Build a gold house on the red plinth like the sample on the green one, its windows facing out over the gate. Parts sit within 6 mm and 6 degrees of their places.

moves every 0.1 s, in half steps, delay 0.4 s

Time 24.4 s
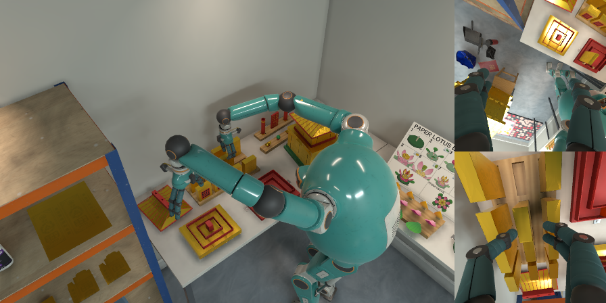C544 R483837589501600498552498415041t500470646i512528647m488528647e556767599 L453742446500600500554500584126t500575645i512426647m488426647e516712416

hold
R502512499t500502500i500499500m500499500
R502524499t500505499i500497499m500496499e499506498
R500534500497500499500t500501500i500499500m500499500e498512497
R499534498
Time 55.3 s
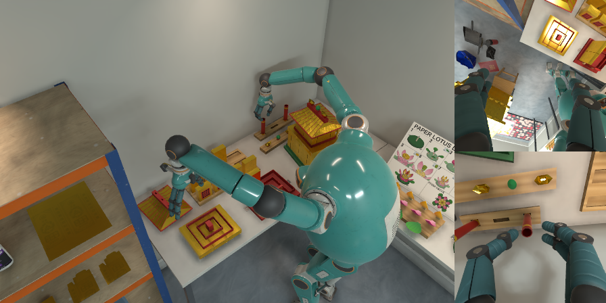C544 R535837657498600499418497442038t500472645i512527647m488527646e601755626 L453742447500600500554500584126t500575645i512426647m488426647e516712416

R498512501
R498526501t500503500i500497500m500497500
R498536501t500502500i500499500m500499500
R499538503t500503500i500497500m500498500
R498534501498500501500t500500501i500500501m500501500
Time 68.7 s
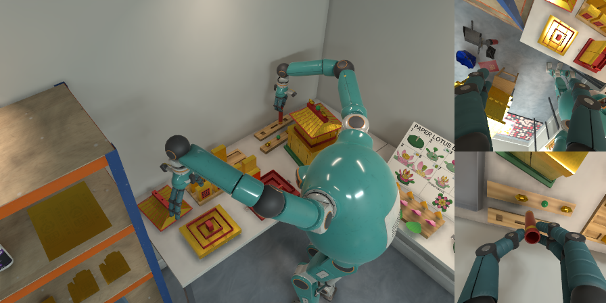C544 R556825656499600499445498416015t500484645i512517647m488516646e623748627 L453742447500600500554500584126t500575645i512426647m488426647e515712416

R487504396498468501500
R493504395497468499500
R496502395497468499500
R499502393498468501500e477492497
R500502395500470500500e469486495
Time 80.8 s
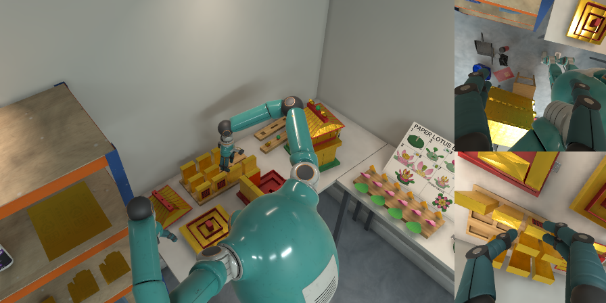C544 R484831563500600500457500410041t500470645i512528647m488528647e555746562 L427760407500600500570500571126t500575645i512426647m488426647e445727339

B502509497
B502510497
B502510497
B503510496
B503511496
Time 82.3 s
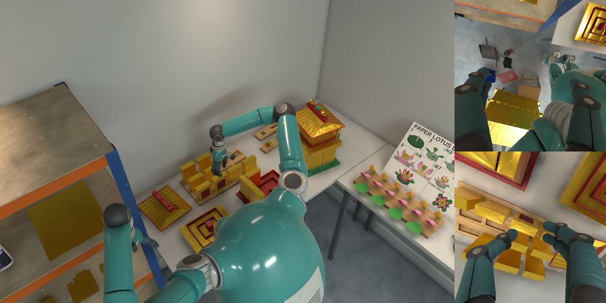C544 R475831556500600500453500412041t500470645i512528647m488528647e546746552 L412760403500600500573500568126t500575645i512426647m488426647e427727334

B501506498
B501505498
B501504498
B501504499
B501503499
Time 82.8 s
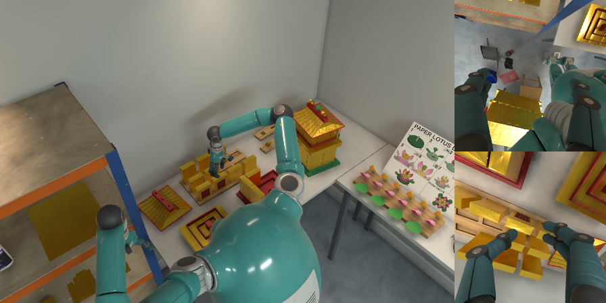C544 R472831554500600500452500412041t500470645i512528647m488528647e543746550 L408760401500600500574500568126t500575645i512426647m488426647e423727332

B500502499
hold
hold
hold
hold
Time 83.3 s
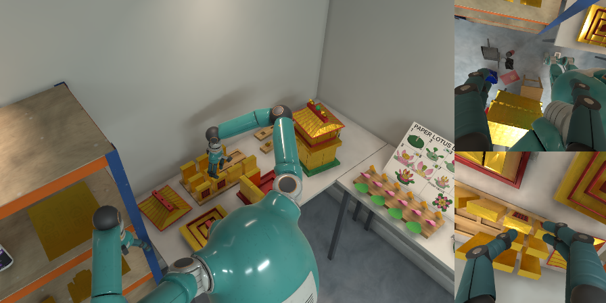C544 R471831553500600500452500412041t500470645i512528647m488528647e541746549 L406760401500600500574500567126t500575645i512426647m488426647e420727332

hold
hold
hold
hold
hold
hold
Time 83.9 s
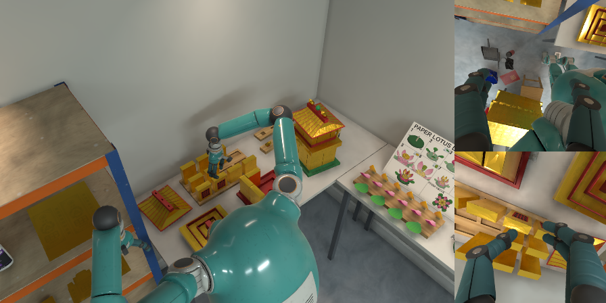C544 R471831553500600500452500412041t500470645i512528647m488528647e542746548 L406760401500600500574500567126t500575645i512426647m488426647e420727332

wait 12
R500500507500506500500
R501502513500514500500
R500502519500524500500
R499502526500530500500
R500504531500534500500
R501504532501536502500
R501504532501536502500
R499502533500536500500
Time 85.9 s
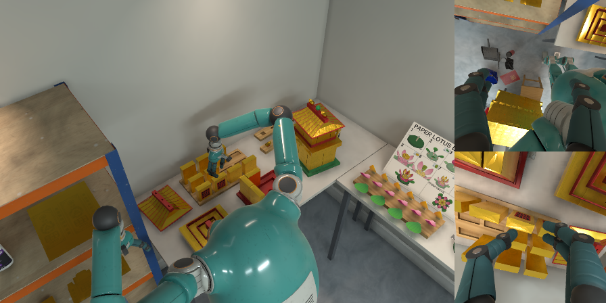C544 R471831556500600500443500418041t500470645i512528647m488528647e541746549 L406760401500600500574500567126t500575645i512426647m488426647e420727332

R498502532500534500500e488498500
R498504532503534501500
R499504533503536501500
R501502532500536500500
R501502532500536500500
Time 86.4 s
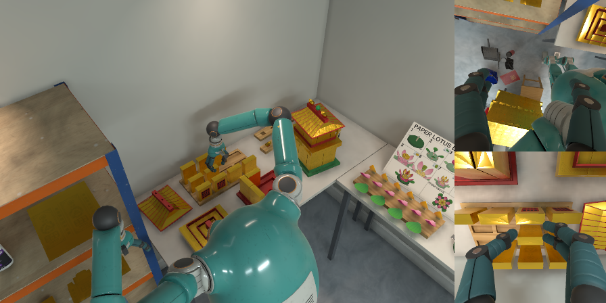C544 R471832564500600500419500442041t500470645i512528647m488528647e540748549 L406760401500600500574500567126t500575645i512426647m488426647e420727332

R500504531501536502500
R498504532501536502500
R498502532501534502500
R501502532500534500500
R501504532500536500500e483502499
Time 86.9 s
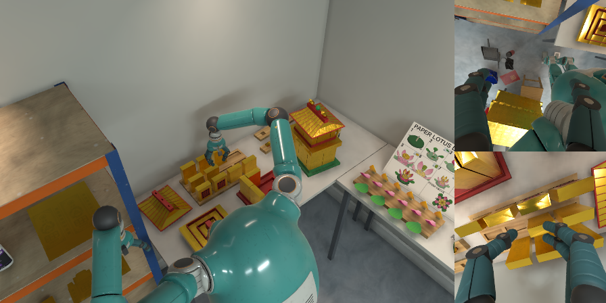C544 R471833573500600500404500472041t500470645i512528647m488528647e538749549 L406760401500600500574500567126t500575645i512426647m488426647e420727332

R501504532501536502500
R498500532501534502500
R501506532500536500500
R499502533501536502500
R498502532501534502500
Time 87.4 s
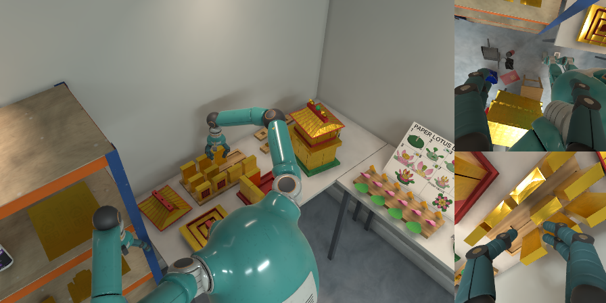C544 R471834582500600500400500507041t500470645i512528647m488528647e534751550 L406760401500600500574500567126t500575645i512426647m488426647e420727332

R498502532500534500500
R498502532500536500500
R501502532501536502500
R501504532501536502500
R501502532501534502500e473510498
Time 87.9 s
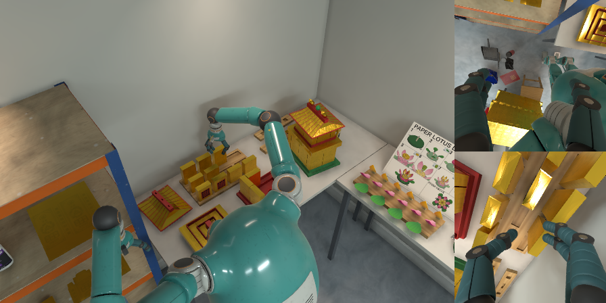C544 R471835591499600501408499540041t500470645i512528647m488528647e530754550 L406760401500600500574500567126t500575645i512426647m488426647e420727332

R497502530501532502500
R496500528501530502500
R499502522500524500500
R500502516500516500500
R500502507500508500500
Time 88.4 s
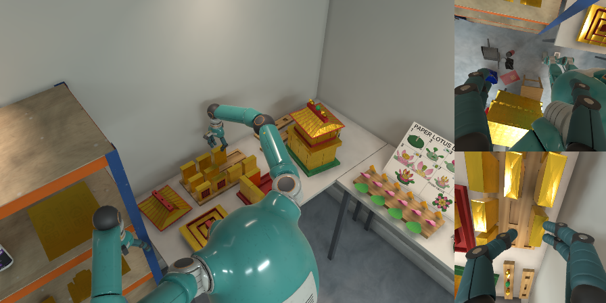C544 R471836600499600501427499569041t500470645i512528647m488528647e524758549 L406760401500600500574500567126t500575645i512426647m488426647e420727332

hold
hold
hold
R501512502502500499500t500502500i500498500m500498500
R502526503t500506499i500495499m500496499
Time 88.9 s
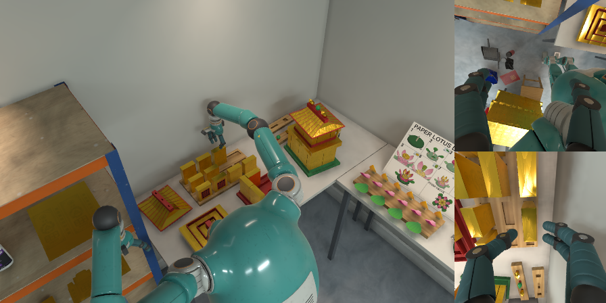C544 R470837605499600501442498582041t500470645i512528647m488528647e518762548 L406760401500600500574500567126t500575645i512426647m488426647e420727332

R501538502t500502500i500498500m500498500
R501540502t500499500i500501500m500501500
R501534502t500498500i500502500m500501500
R501526502501502502500t500504500i500496500m500496500
R501516502
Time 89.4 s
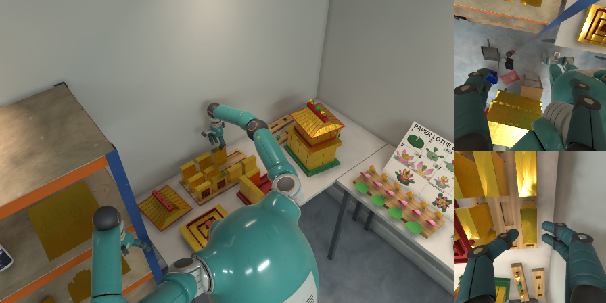C544 R470841605499600502442498582035t500474645i512526646m488526646e518764548 L406760401500600500574500567126t500575645i512426647m488426647e420727332

hold
Rt500504500i500495500m500496500
Rt500504500i500496500m500496500
Rt500503499i500498499m500498499
R500498500t500506498i500496499m500497499
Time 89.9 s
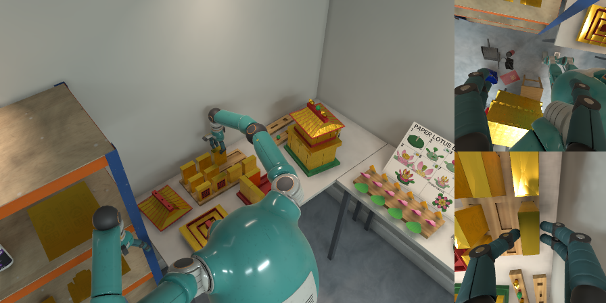C544 R471848606499600502443498582030t500476645i512523646m488523646e517769548 L406760401500600500574500567126t500575645i512426647m488426647e420727332

R500482500t500508497i500495498m500495498
R502460499i500494498
R510436497i500493498m500493498
R519422493t500508498e533438504
R541420490m500494499
R562430486
R581450484497500499500
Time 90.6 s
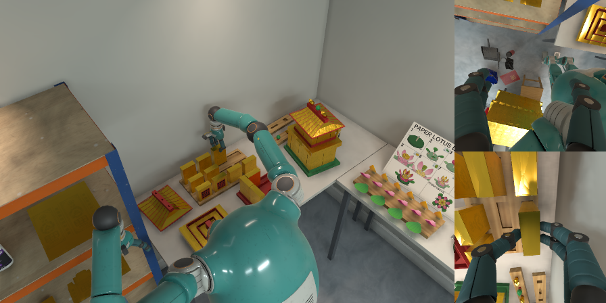C544 R471843606498600502443497582025t500479645i512521646m488521646e518766549 L406760401500600500574500567126t500575645i512426647m488426647e420727332

R594468481
R598482481
R597488479497498499500e592476482
R597490475
R594490467
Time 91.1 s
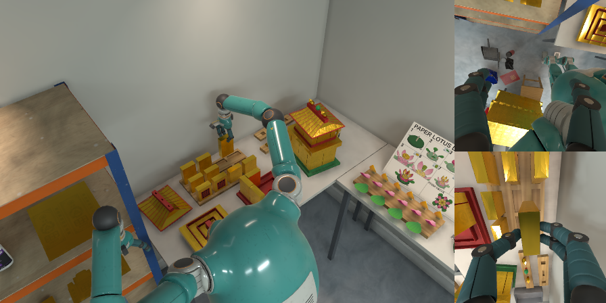C544 R484824603499600502443497582025t500479645i512521646m488521646e536750549 L406760401500600500574500567126t500575645i512426647m488426647e420727332

R587492455497500499500
R574490444
R553492445
R534496452497498499500
R529500455
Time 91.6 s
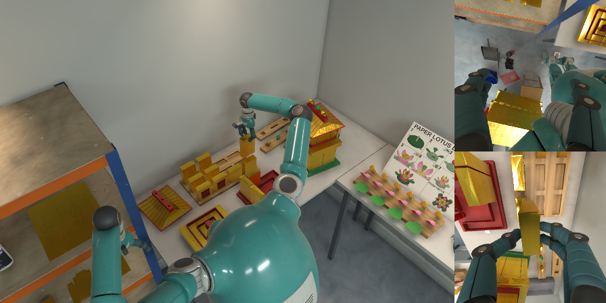C544 R511820596499600502442498581025t500479645i512521646m488521646e564744544 L406760401500600500574500567126t500575645i512426647m488426647e420727332

R527504456
R527520451
R526540450
R521560464
R512572481
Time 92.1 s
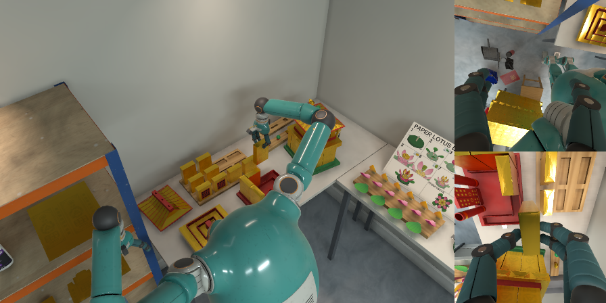C544 R525817583499600501441498581025t500479645i512521646m488521646e583745535 L406760401500600500574500567126t500575645i512426647m488426647e420727332

R505564492
R500546500
R501524502
hold
hold
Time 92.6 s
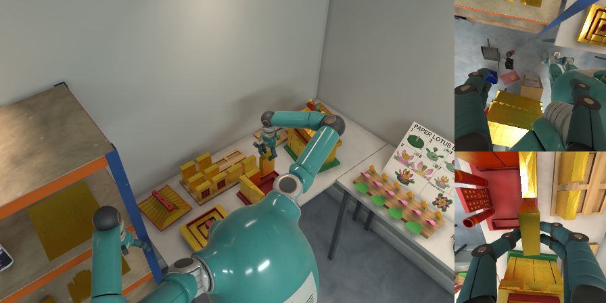C544 R531830572499600501441499581025t500479645i512521646m488521646e590747531 L406760401500600500574500567126t500575645i512426647m488426647e420727332

hold
R492500498504502500500
R488500496506502499500
R488500496504502500500
R491502496504502500500
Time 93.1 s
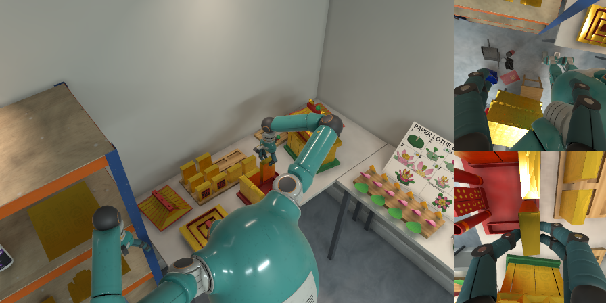C544 R531836572499600501441499581025t500479645i512521646m488521646e588748532 L406760401500600500574500567126t500575645i512426647m488426647e420727332

R496510498
R500518500
R500524500
R500526500
R500524500
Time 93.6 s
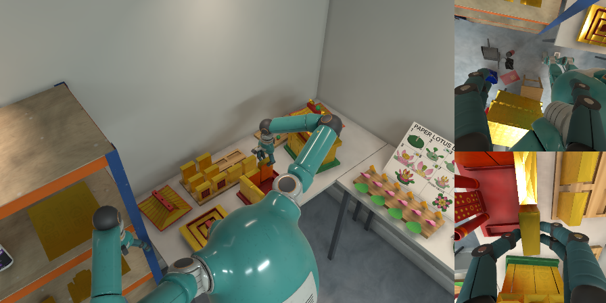C544 R529836571500600505442496582025t500479645i512521646m488521646e588748532 L406760401500600500574500567126t500575645i512426647m488426647e420727332

R499518498
hold
R500502500
hold
hold
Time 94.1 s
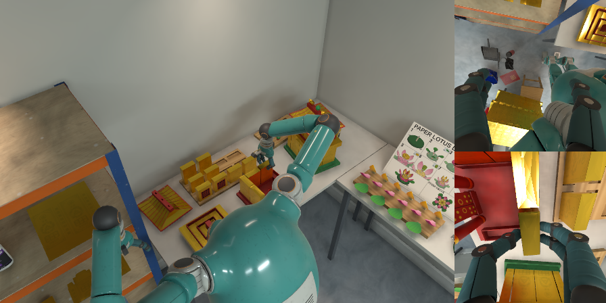C544 R529842571500600505442496582025t500479645i512521646m488521646e586749534 L406760401500600500574500567126t500575645i512426647m488426647e420727332

Rt500506498i500496499m500495498
Rt500502500i500499500m500498500
Rt500499500i500501500m500501500
Rt500498500i500502500m500502500
Rt500497500i500503500m500503500
Rt500496500i500504500m500504500
Rt500496500
hold
Rt500498500
Ri500501500m500501500
R500496500
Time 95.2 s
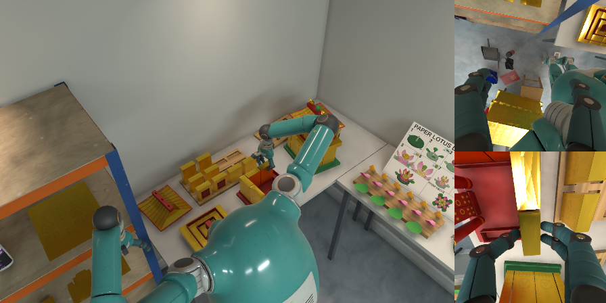C544 R529844571499600505442496582033t500475645i512525647m488525647e585749534 L406760401500600500574500567126t500575645i512426647m488426647e420727332

R500480500
R497462499
R493450500
R485448502
R464466510
R442488516t500498500i500502500m500502500
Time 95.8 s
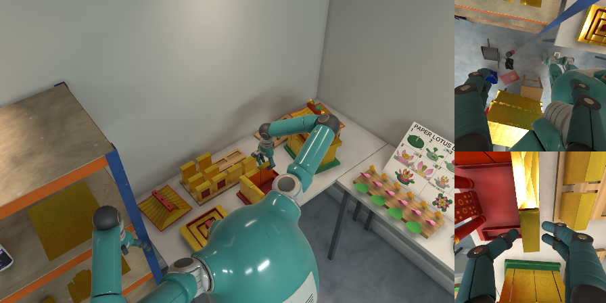C544 R529841571499600505443495582037t500472645i512527647m488527647e586748534 L406760401500600500574500567126t500575645i512426647m488426647e420727332

R419502520
R402508523
R396508525498500501500e399496546
R399508525e399498537
R397506526500500500500e400510532
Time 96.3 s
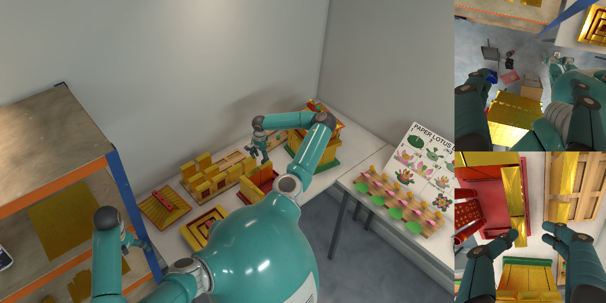C544 R519832573500600505443496582039t500471645i512527647m488527647e583747536 L406760401500600500574500567126t500575645i512426647m488426647e420727332

R397510526e403520525
R399508525e399520518
R398506524e397518510
R396508525
R396508525
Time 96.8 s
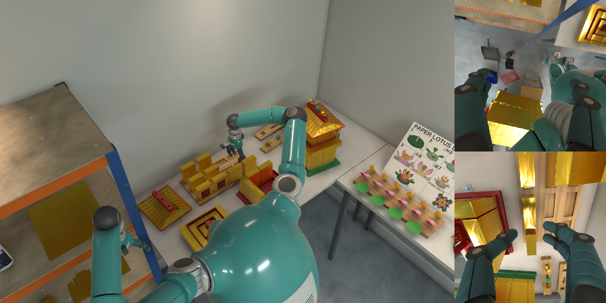C544 R490835580500600503443497582041t500470645i512528647m488529647e556748547 L406760401500600500574500567126t500575645i512426647m488426647e420727332

R402506523
R411506523501500502500
R430504519
R450502514
R475500508
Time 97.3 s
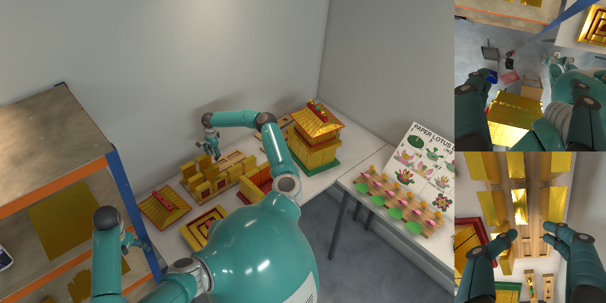C544 R462837586500600502443498582041t500470645i512528647m488529647e527755549 L406760401500600500574500567126t500575645i512426647m488426647e420727332

R495500503500500500500
hold
R501500502
hold
hold
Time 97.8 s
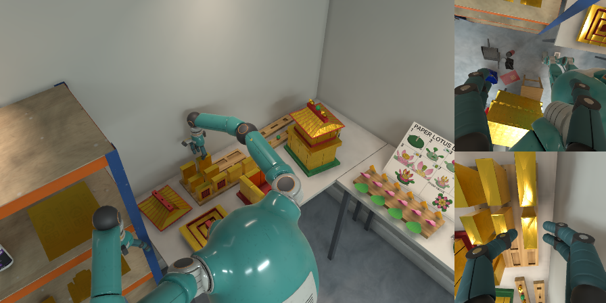C544 R448839589499600502443498582041t500470645i512528647m488529647e507764544 L406760401500600500574500567126t500575645i512426647m488426647e420727332

R500518500501498502500t500501500i500499500m500499500
R500536500t500504499i500497499m500497499
R500542500t500501500i500499500m500499500
R498536501t500503499i500497499m500497499
R500522500t500502500i500498500m500497500e493508497
R500508500t500504500i500496500m500496500
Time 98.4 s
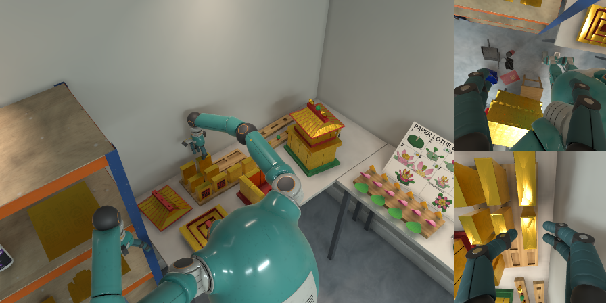C544 R448840590499600502442498582041t500470645i512528647m488529647e507765544 L406760401500600500574500567126t500575645i512426647m488426647e420727332

Ri500496501m500496501
Rt500504501i500496501m500496501
Rt500504500i500496500m500495500
R500498500t500504500i500496500
R500480500t500502499i500497499
